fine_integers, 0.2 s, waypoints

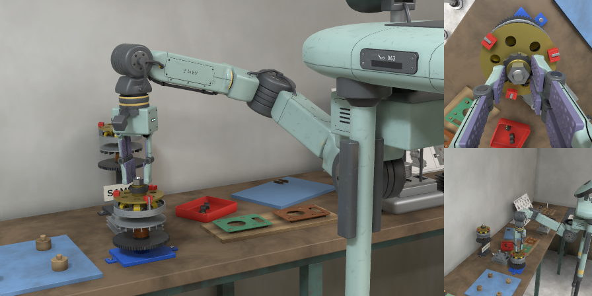R 580 333 985, 0 0 -100, 79 61 0, 30. Base. Camera -822 1003 1377, 83 -52 -21, -54 -84 -3
58012,33279,98451,-13822,-28187,63,3038,0,0,0

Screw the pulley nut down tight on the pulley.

58011,33279,98451,-7130,-30583,69,3041,4,1,0
